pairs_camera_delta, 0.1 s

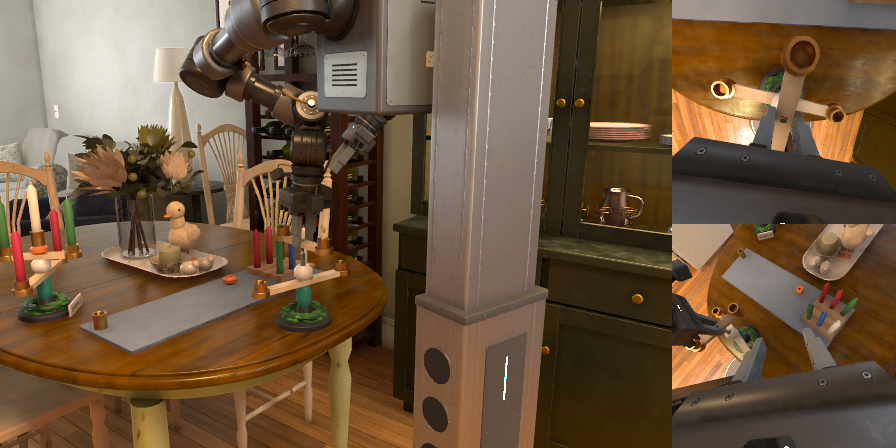R -6 -146 1449, -63 77 7, -18 -23 96, 53. L -74 35 1274, -8 94 33, 76 -15 63, 23. Base. Camera 525, 0 -97 -23

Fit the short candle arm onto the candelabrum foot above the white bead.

R: position x=+0 y=+0 z=+0 | L: position x=+0 y=+10 z=+2 rotation rx=+0.0 ry=+0.1 rz=+0.0 grip=-10 | base forward=+0 left=+0 turn_left=+0.0
